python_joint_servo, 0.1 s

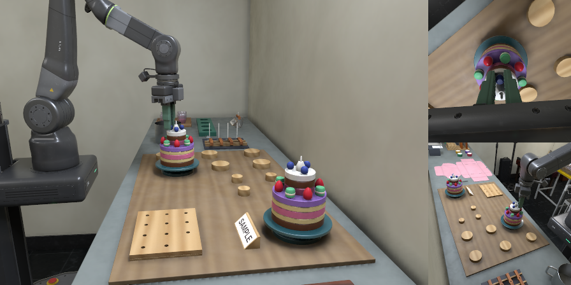R joints 12 22 97 0 61 20, 443 -146 156, 0 0 -100, 52 85 0, 12. Torso joints 449. Base. Camera 423 -1140 357, 15 96 -25, 99 -16 0
arm.servo_j([0.202, 0.377, 1.699, -0.002, 1.060, 0.349])
arm.gripper.move(0.012)
torso.move(0.449)
base.move(0.000, 0.000, 0.000)

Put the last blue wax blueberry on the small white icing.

arm.servo_j([0.202, 0.378, 1.702, 0.000, 1.058, 0.349])
arm.gripper.move(0.027)
